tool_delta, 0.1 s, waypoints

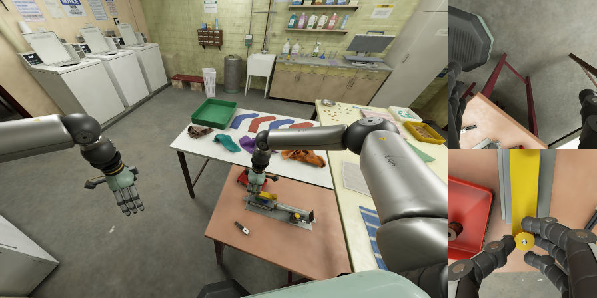R 152 674 418, -1 100 -5, -24 -5 -97, 18, tips 0 -16 144, 23 8 144, 0 19 147, -23 8 144. L -350 524 306, 0 100 1, -41 -1 91, 126, tips 0 76 145, 23 -74 147, 0 -74 147, -23 -74 147. Base. Camera 1657, 0 69 73, 100 0 0

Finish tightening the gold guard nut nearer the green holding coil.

R501502501499498535485t500503499i500505502m500492498r500505502 L501500500500500502500 B500500500
